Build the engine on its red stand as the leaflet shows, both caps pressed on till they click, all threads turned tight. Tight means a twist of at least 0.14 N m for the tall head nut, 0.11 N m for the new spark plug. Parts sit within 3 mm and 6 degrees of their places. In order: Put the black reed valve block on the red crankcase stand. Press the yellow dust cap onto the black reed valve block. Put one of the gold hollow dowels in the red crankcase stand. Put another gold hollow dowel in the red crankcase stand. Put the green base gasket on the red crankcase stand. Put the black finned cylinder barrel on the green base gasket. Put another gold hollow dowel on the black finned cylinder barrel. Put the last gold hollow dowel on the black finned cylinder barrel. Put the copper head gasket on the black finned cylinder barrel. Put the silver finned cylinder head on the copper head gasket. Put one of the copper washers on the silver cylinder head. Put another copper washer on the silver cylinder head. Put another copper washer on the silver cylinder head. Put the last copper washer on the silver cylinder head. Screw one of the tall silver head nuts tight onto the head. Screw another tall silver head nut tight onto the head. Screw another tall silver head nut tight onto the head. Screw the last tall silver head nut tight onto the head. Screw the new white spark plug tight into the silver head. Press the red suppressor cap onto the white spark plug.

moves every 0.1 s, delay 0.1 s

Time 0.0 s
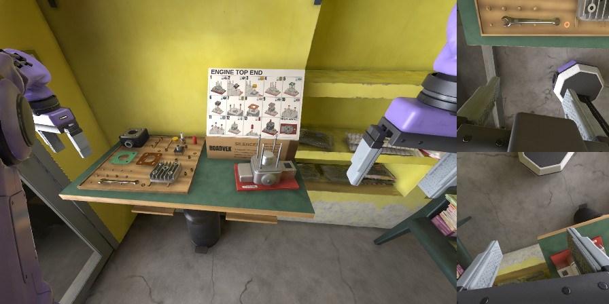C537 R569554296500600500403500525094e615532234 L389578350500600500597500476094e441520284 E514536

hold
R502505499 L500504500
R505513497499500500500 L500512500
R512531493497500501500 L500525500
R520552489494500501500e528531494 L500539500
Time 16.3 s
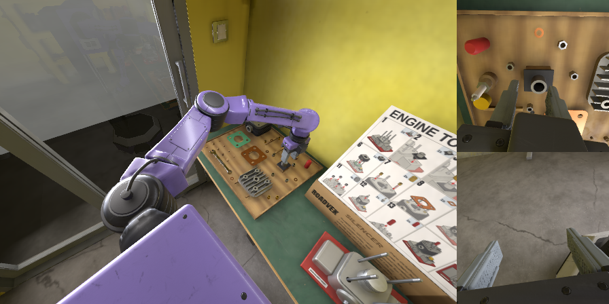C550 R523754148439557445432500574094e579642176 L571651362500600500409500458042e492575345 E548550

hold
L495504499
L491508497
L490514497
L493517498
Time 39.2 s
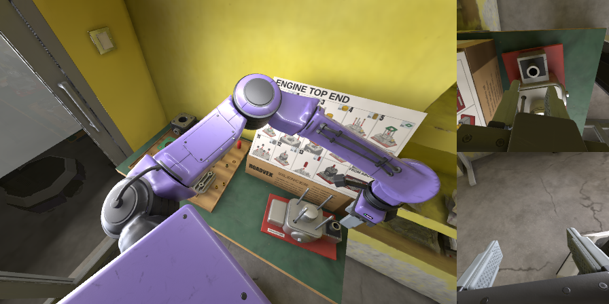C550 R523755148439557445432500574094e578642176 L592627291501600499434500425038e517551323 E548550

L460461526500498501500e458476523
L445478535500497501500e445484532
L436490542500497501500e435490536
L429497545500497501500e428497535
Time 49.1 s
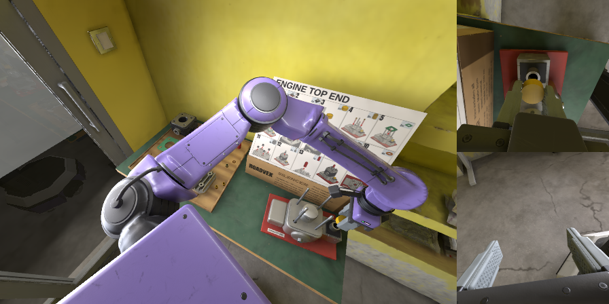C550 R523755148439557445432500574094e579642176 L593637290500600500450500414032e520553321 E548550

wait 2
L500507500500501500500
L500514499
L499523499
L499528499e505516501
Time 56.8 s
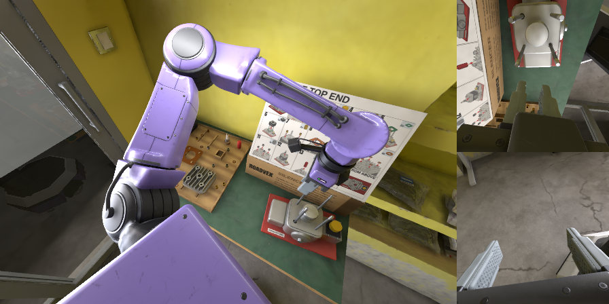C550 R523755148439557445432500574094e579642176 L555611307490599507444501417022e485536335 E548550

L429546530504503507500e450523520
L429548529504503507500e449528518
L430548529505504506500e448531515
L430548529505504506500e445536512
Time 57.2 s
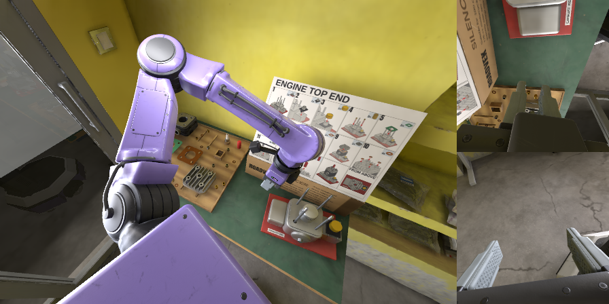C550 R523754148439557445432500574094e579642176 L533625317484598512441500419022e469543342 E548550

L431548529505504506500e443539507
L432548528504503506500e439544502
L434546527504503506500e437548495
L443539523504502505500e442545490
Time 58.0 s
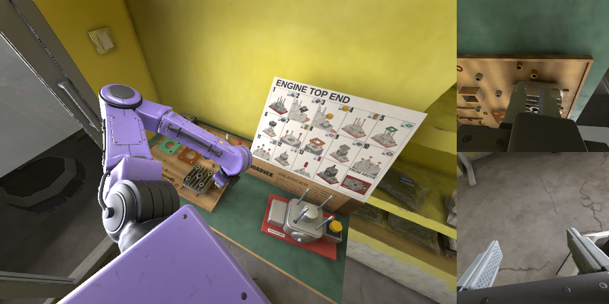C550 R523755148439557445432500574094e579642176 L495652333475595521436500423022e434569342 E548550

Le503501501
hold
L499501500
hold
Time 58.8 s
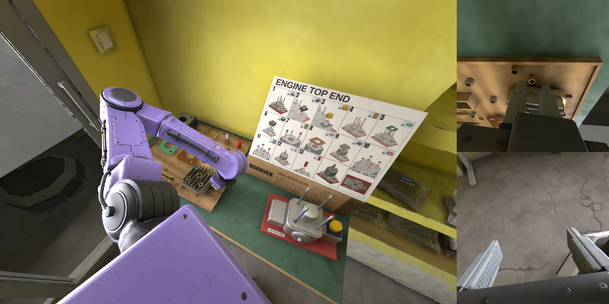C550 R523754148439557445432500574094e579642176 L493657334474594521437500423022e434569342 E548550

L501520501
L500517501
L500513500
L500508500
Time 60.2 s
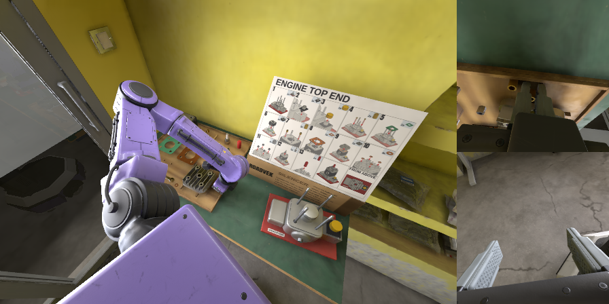C550 R523754148439557445432500574094e579642176 L493666334471594518447500415010e443567345 E548550

L503475498500502500500e487499495
L511469493501506500500
L519471487501511500500
L532469480500518500500
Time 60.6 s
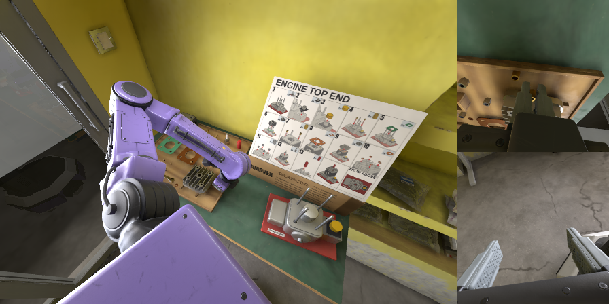C550 R523754148439557445432500574094e579642176 L495659333472594519445500417010e440567344 E548550

L544464473500524500500
L553459467499529500500e560463503
L557456463500531500500e563463499
L559454461499532500500e561466493
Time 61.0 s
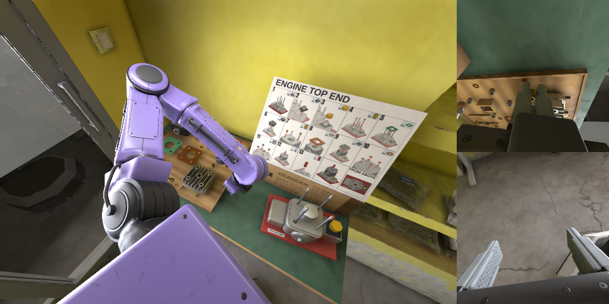C550 R523754148439557445432500574094e579642176 L509647325477594526425500434010e454557346 E548550

L559454461499533500500e558468487
L560454461499533500500e553471484
L560454460499533500500e549474481
L561453460499533500500e546478479
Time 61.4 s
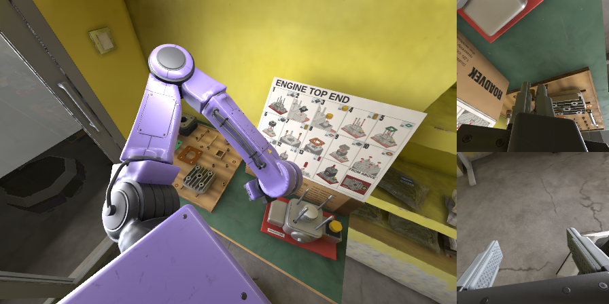C550 R523755148439557445432500574094e578642176 L528633313487594533406500465010e473547343 E548550

L560453460500533500500e542481478
L559454461500532500500e539485479
L556456462500531499500e535489480
L549462468499526499500e529493483
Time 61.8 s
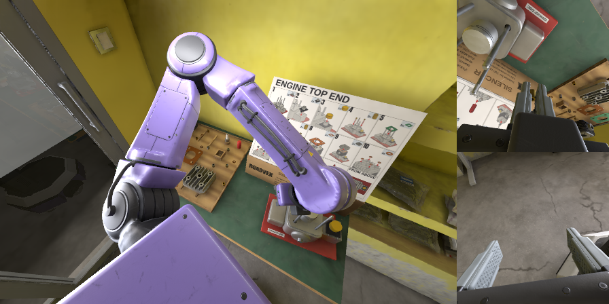C550 R523755148439557445432500574094e579642176 L546618301499594535400499500010e488540336 E548550

L539472475499521499500e523497487
L525490484499514500500e517503493
L514507491e513508498
L506512496
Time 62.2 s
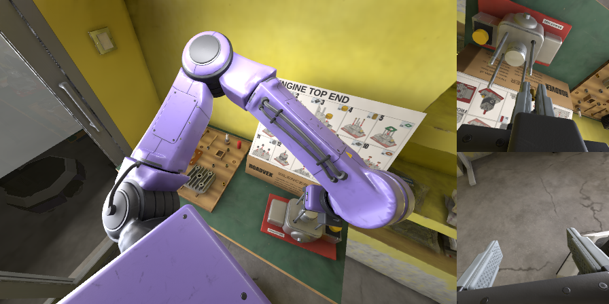C550 R523755149439557445432500574094e578642176 L558610293507594534403499522010e496538331 E548550

L503509499500501499500
hold
L500501500
hold
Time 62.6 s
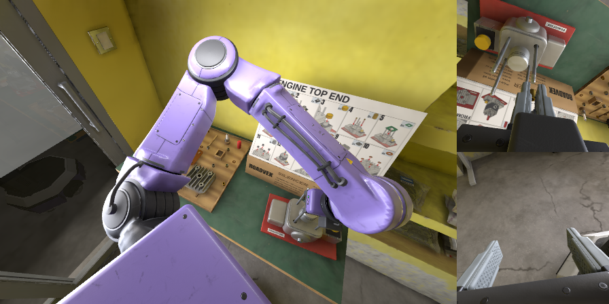C550 R523754148439557445432500574094e579642176 L560613292508594534403500524010e498540331 E548550

hold
L500508501500501500500
L499514500
L499517500
L500514500
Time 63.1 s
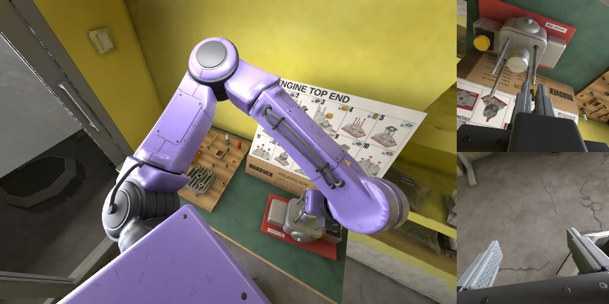C550 R523754148439557445432500574094e579642176 L559615292508594534403500525010e499541332 E548550

L500509500
hold
hold
hold
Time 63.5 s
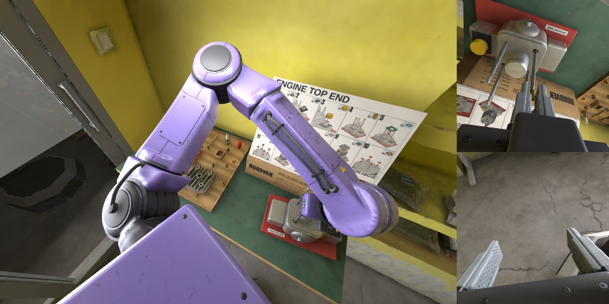C550 R523754148439557445432500574094e579642176 L559619292508594534403500525010e500542332 E548550

hold
L500506500
L500514500e505510503
L500528500e510517504
L500541500e514524504
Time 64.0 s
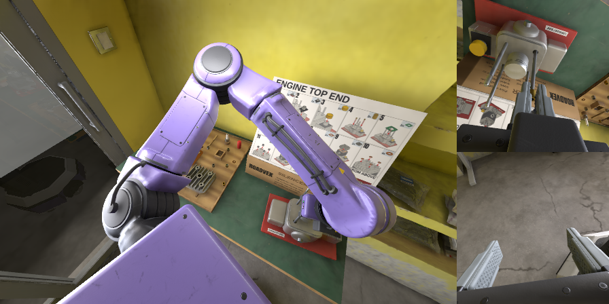C550 R523754148439557445432500574094e579642176 L559620292509594534403500525010e500543332 E548550

L500551501e516529504
L500555500e517532503
L499550500
L499541500
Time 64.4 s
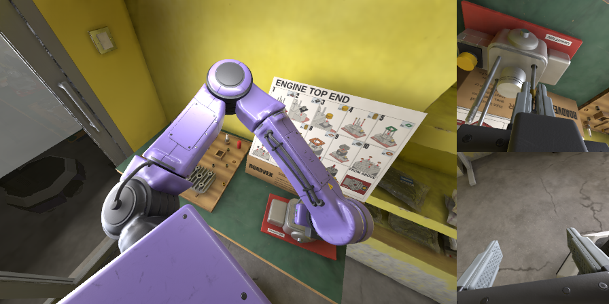C550 R523755148439557445432500574094e578642176 L559635292508594534403499525010e505552333 E548550

L499528500
L500519500
L500511500
hold
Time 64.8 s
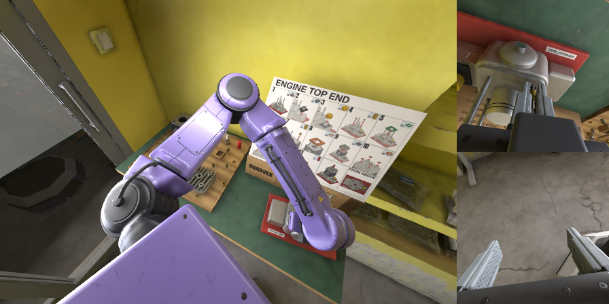C550 R523755148439557445432500574094e578642176 L559646292508594534403500525010e509558333 E548550

hold
hold
L500501500500500501511
hold
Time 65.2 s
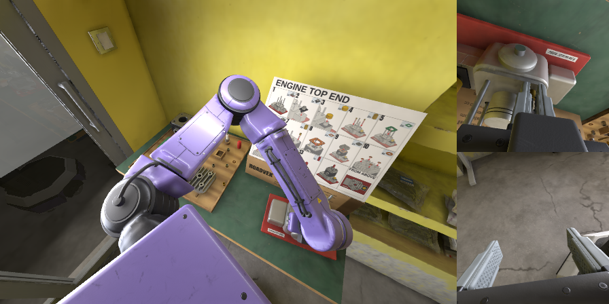C550 R523755148439557445432500574094e579642176 L559647292509594534403500525010e509558333 E548550

hold
hold
hold
hold
L500489497e498496500
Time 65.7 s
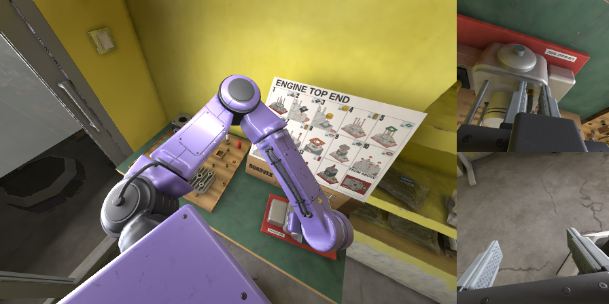C550 R523755148439557445432500574094e579642176 L559647292508594534403499525021e509558333 E548550

L499478493
L499466493
L498459495
L499448498e484470499
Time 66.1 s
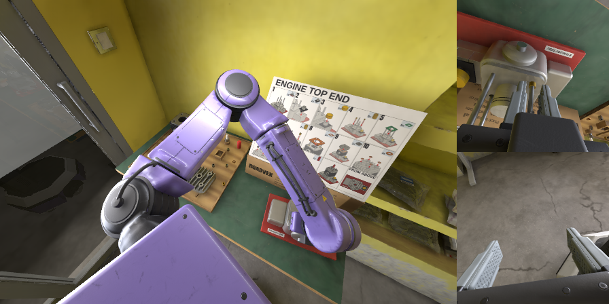C550 R523754148439557445432500574094e578642176 L559640290508594534403499525021e508555333 E548550

L499436500e479466498
L499426501e475463497
L497424503500499500500e471462495
L491434510500497500500e467468498
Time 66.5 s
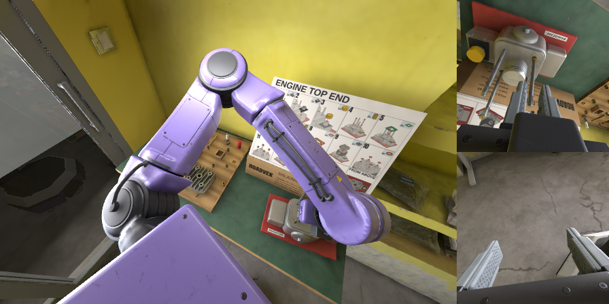C550 R523755148439557445432500574094e578642176 L559620290508594534403500525021e502545332 E548550

L483451521500494500500e462477504
L471477536500490501500e456491514
L462499549500486501500e449504522
L454516558500484501500e442516527
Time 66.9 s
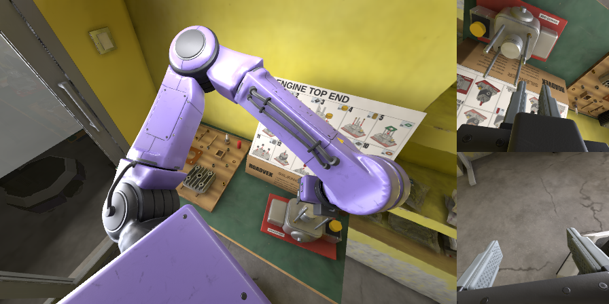C550 R523755149439557445432500574094e578642176 L553605297506594534402500518021e490537333 E548550

L450524563500482500500e437524527
L447528564500481501500e433530524
L447530564500481501500e431535519
L446531564500481501500e430541513
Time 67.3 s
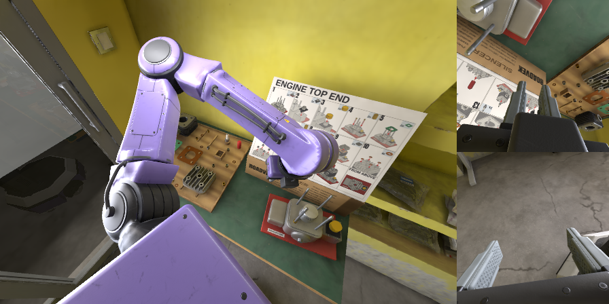C550 R523755148439557445432500574094e578642176 L538612317500594534400500499021e471543342 E548550

L447531564501481501500
L447531564501481501500
L446531564501481501500
L446531564501481501500
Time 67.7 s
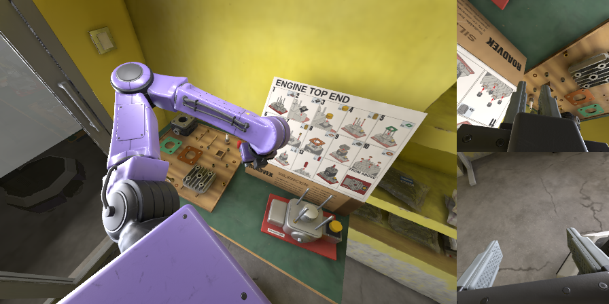C550 R523754148439557445432500574094e579642176 L521622337493594533402500479021e449556345 E548550

L447531564501481501500
L450531566500482501500
L453530568500482500500
L457528571500483500500
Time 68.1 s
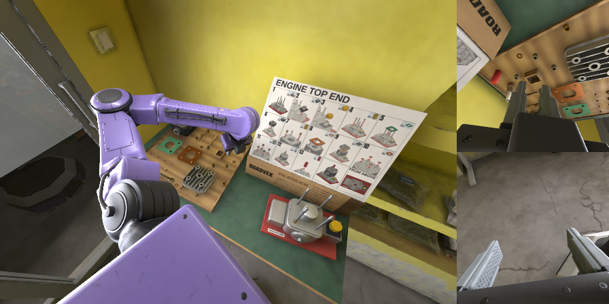C550 R523754148439557445432500574094e579642176 L505631358486594530409500459021e431570340 E548550

L461527574501484501500
L465526577501485501500
L467525578501485501500
L468524579501485501500
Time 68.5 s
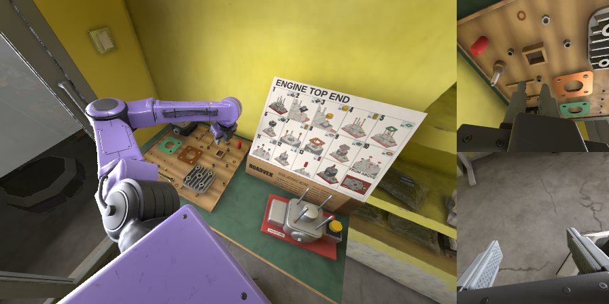C550 R523755148439557445432500574094e579642176 L493640381481594527417499444021e426575338 E548550

L468524579502485500500e523493514
L469523578502486500500
L471522574502487500500
L475519564502489500500
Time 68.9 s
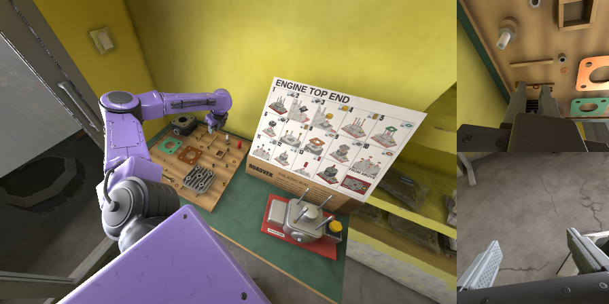C550 R523755148439557445432500574094e578642176 L484647406476594523428499431021e433572342 E548550

L481516552502491500500
L487519535501494500500
L492523520
L495520509
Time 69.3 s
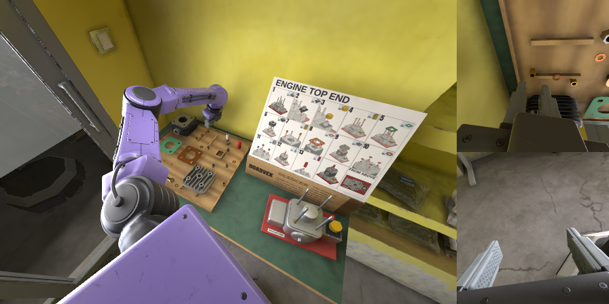C550 R523755148439557445432500574094e578642176 L478653422474594521435499424021e445571346 E548550

hold
L499504501501500500500
hold
L500500500
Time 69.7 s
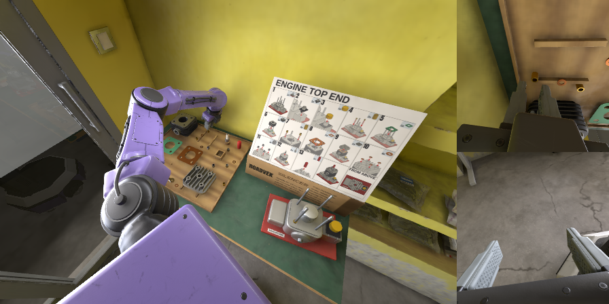C550 R523755148439557445432500574094e578642176 L477657423474594521435500424021e448573347 E548550

hold
L501504499500496500497
L502512498501488500500
L502518497501485500500
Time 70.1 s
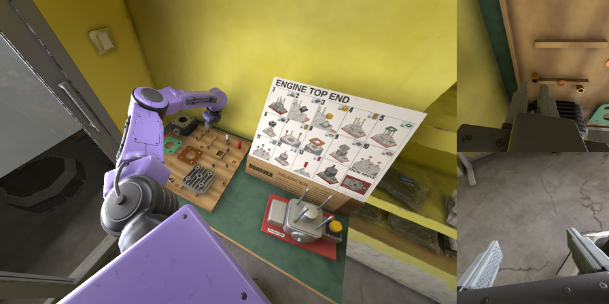C550 R523755148439557445432500574094e578642176 L477658423474594521437500422018e448573347 E548550

L502520498501488500500
L501518499
L500515499
L499511499
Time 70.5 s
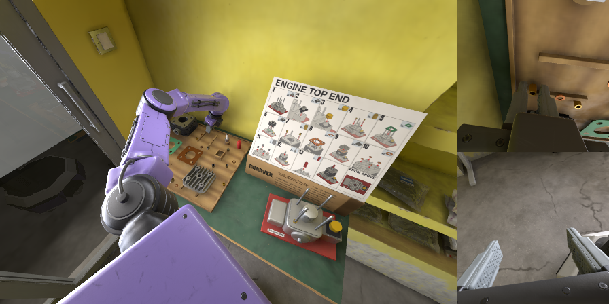C550 R523755148439557445432500574094e578642176 L478664423471594519447501415018e453575349 E548550

L500506499
L501502500500500500500
hold
L500500500
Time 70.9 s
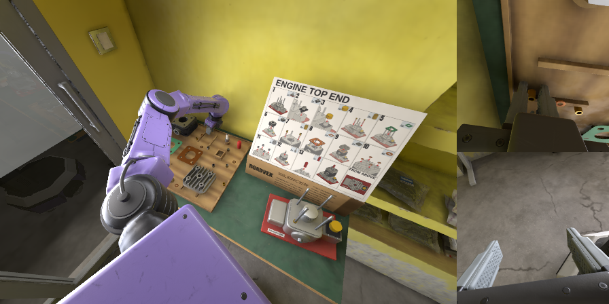C550 R523755148439557445432500574094e578642176 L478666422471594519447501415018e454576349 E548550

hold
L500500500500500500482
hold
hold
hold
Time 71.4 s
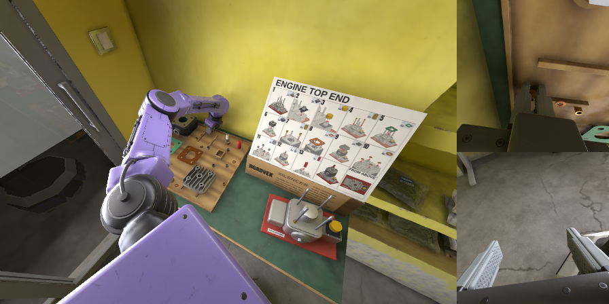C550 R523755148439557445432500574094e578642176 L478666423471594518447501415011e455576349 E548550

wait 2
L500487498e493497500
L501476495e486492498
L503472484e475490495
L505477471500499500500
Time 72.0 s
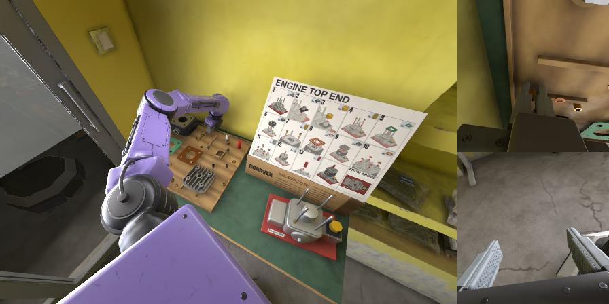C550 R523755148439557445432500574094e578642176 L478663422471594519447501415011e452575348 E548550

L509480453
L512480438499498500500
L514478426
L515477420499498501500
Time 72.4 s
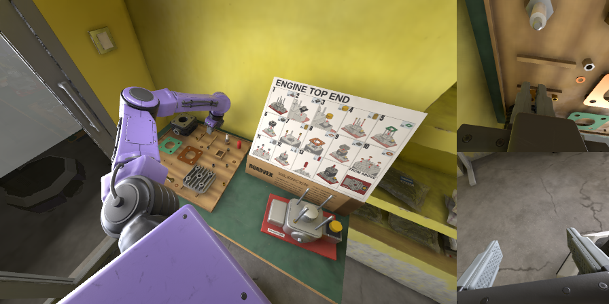C550 R523755148439557445432500574094e578642176 L480656410471594519448501415011e441572345 E548550

L516476418499498501500
L516476417499498501500
L517476418499498501500
L520476420499498501500
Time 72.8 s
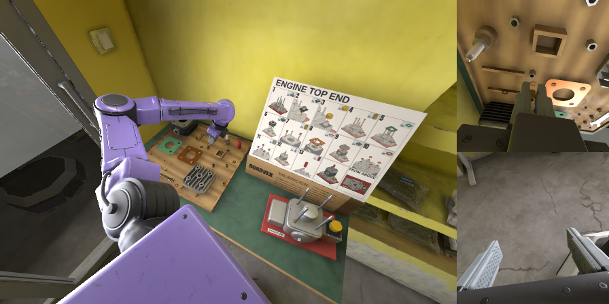C550 R523755148439557445432500574094e579642176 L485648385471594518450501414011e429574339 E548550

L528476426499498501500
L538476433499498500500e524480513
L550476441499498500500e546467521
L560476448499498500500
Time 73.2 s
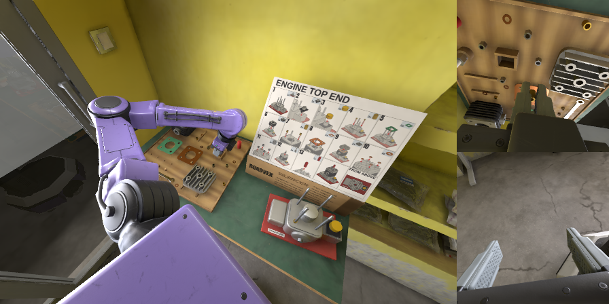C550 R523755148439557445432500574094e579642176 L494640361470594518451502413011e429572339 E548550

L567476452499498500500
L570476454499498500500
L572475454499498500500e584459504
L573475455499498500500e583465496
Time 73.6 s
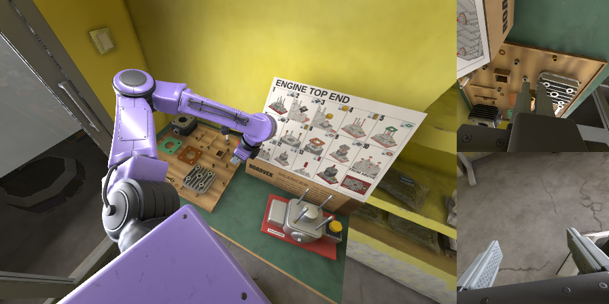C550 R523755148439557445432500574094e578642176 L513632345470594518453501412011e450558345 E548550

L573476454499498500500e580471489
L573476455499498499500e579475481
L573476454499498499500e576479475
L573476454499498499500e573483469
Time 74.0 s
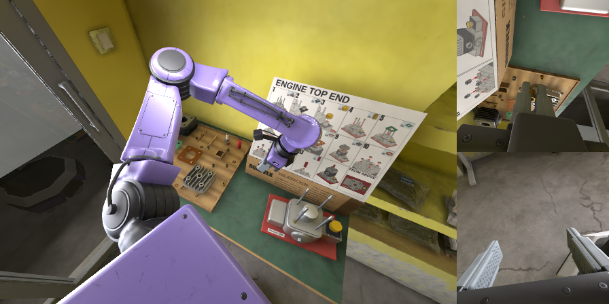C550 R523755148439557445432500574094e578642176 L536624332469593517455501411011e476547343 E548550

L573476454499498499500e571487464
L573476455499498499500e568492459
L572476456499498499500e564496455
L569477457499498499500e560501452
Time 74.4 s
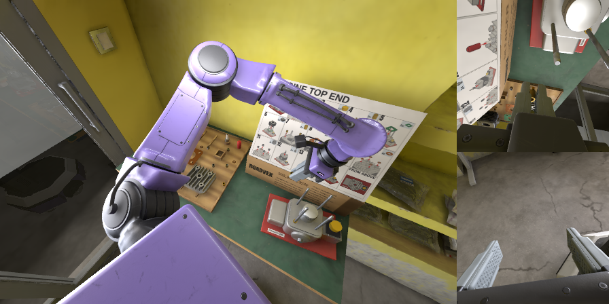C550 R523755148439557445432500574094e578642176 L559616318468593516457501410011e499542332 E548550

L559481462e550504455
L547487469e540507461
L531500480e527510475
L518512488
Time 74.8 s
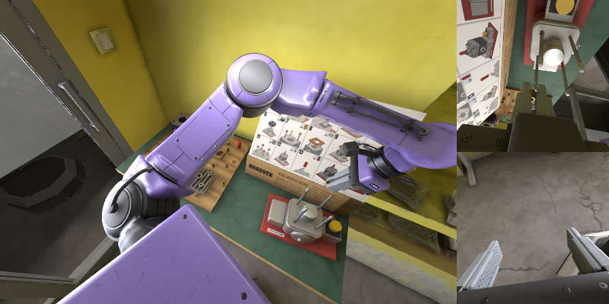C550 R523755149439557445432500574094e578642176 L579610306468594515459501409011e516543318 E548550

L508515495
L503511498
hold
hold
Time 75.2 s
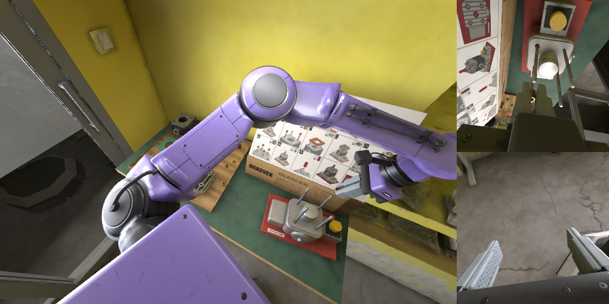C550 R523755148439557445432500574094e578642176 L583613303469594515458501409011e520546315 E548550

hold
hold
L500508499
L499514499
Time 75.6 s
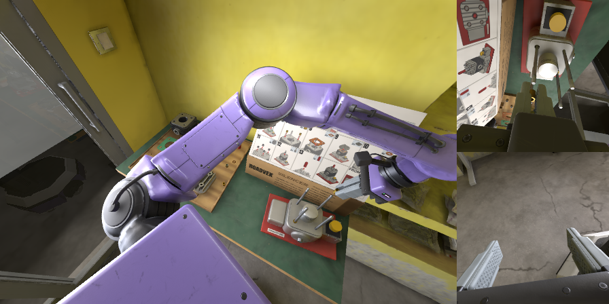C550 R523755148439557445432500574094e578642176 L583613303469594515458501409011e521546315 E548550

L499517498
L499515499
hold
hold
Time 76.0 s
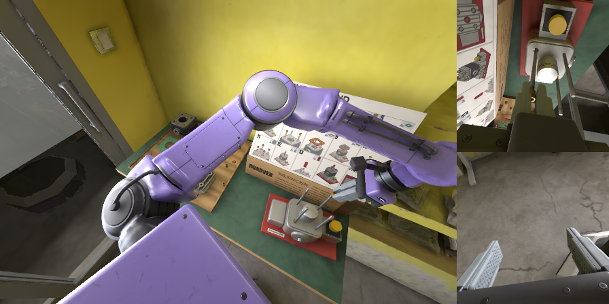C550 R523755148439557445432500574094e578642176 L583618302469594515459501409011e521548315 E548550

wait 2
L500500500
hold
L500503500
L500509500
L500520500e503513504
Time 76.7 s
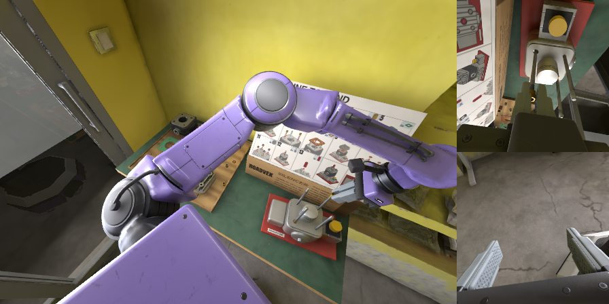C550 R523755148439557445432500574094e578642176 L583619302469594515458501409011e521548315 E548550

L500535500
L500547500
L500555500
L500553500e508529503
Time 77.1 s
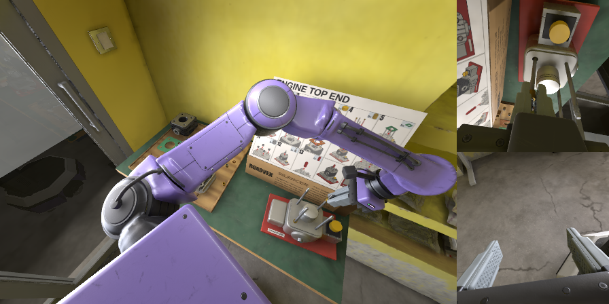C550 R523754148439557445432500574094e579642176 L583628302469594515458501409011e523553316 E548550

L500545500e506527503
L500534500
L500524500
L500515500
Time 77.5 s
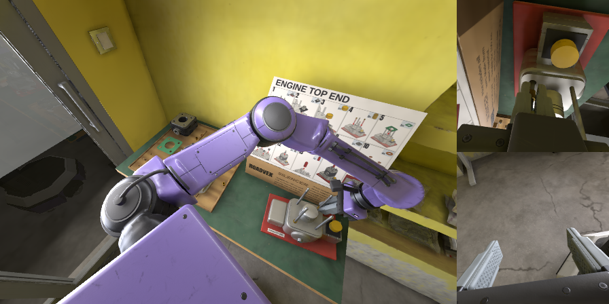C550 R523754148439557445432500574094e579642176 L583643302468594515459500409010e525562317 E548550

hold
hold
hold
L499501500500500500511
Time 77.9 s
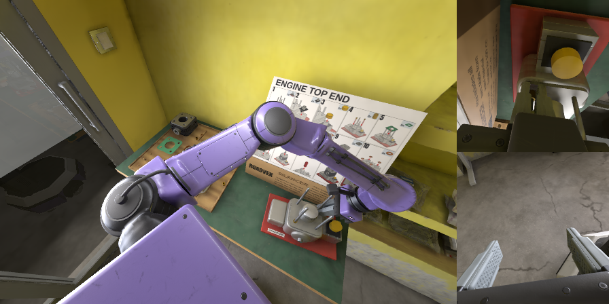C550 R523754148439557445432500574094e579642176 L583647303469594515458501409010e526564317 E548550

hold
L499501499
hold
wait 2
L503489498
